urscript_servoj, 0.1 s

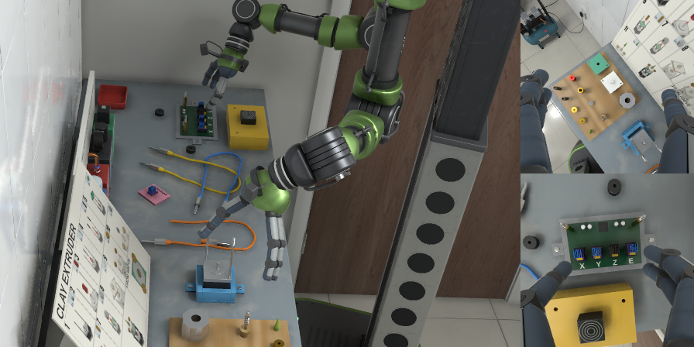R joints 6 -4 92 41 -86 57, 492 -184 97, 37 3 -93, 27 -96 8, 83, tips 0 -51 145, 12 49 146, -12 50 146. L joints 80 -12 127 47 -92 74, 249 583 284, 23 51 -83, 91 -42 0, 126, tips 0 75 145, 12 -74 147, -12 -74 147. Torso joints 845. Base. Camera 91 1661 1281, 10 -79 -60, -97 -21 12
servoj([0.1113, -0.0774, 1.6126, 0.7080, -1.5073, 0.9942]) # right
rq_move(87) # right
set_thumb([0.000, -0.051, 0.145]) # right
set_index([0.012, 0.049, 0.146]) # right
set_middle([-0.012, 0.050, 0.146]) # right
servoj([1.3906, -0.2166, 2.2161, 0.8184, -1.6053, 1.2975]) # left
rq_move(0) # left
set_thumb([0.000, 0.075, 0.145]) # left
set_index([0.012, -0.074, 0.147]) # left
set_middle([-0.012, -0.074, 0.147]) # left
set_torso([0.845])
set_base([0.000, 0.000, 0.0000])

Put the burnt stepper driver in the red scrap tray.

servoj([0.1077, -0.0665, 1.6023, 0.7051, -1.5006, 0.9953]) # right
rq_move(85) # right
set_index([0.012, 0.050, 0.146]) # right
servoj([1.3924, -0.2169, 2.2165, 0.8192, -1.6064, 1.2964]) # left
set_base([0.000, 0.000, 0.0001])
